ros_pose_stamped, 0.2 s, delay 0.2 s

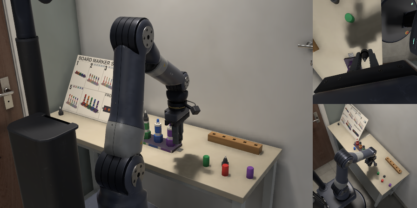R 425 48 94, -1 -1 -100, -99 -12 1, 24. Base. Camera -554 -592 693, 75 56 -37, 59 -81 -3
pose: {position: {x: 0.4250, y: 0.0482, z: 0.0938}, orientation: {x: 0.750, y: -0.662, z: -0.001, w: 0.006}}
gripper: {position: 0.0239}
base: {forward: 0.0000, left: 0.0000, turn_left: 0.000}

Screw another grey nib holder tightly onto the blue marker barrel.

pose: {position: {x: 0.4638, y: 0.1233, z: 0.1414}, orientation: {x: 0.957, y: -0.291, z: -0.006, w: 0.001}}
gripper: {position: 0.0000}
base: {forward: 0.0000, left: -0.0002, turn_left: 0.000}
